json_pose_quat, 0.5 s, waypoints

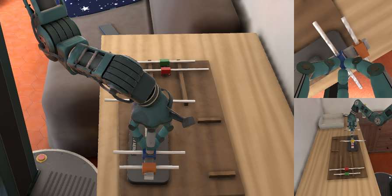R 491 -266 147, 0 -7 -100, -76 -65 4, 11, tips 0 -15 152, 10 6 153, -13 7 152. Camera 596 -924 916, -13 72 -68, 98 20 2
{"arm": {"position": [0.491, -0.266, 0.147], "rotation": [0.030, 0.907, -0.419, 0.016], "gripper": 0.011, "thumb": [0.000, -0.015, 0.152], "index": [0.010, 0.006, 0.153], "middle": [-0.013, 0.007, 0.152]}}

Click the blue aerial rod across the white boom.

{"arm": {"gripper": 0.000, "thumb": [0.000, -0.006, 0.152], "index": [0.005, 0.003, 0.153], "middle": [-0.005, 0.003, 0.153]}}
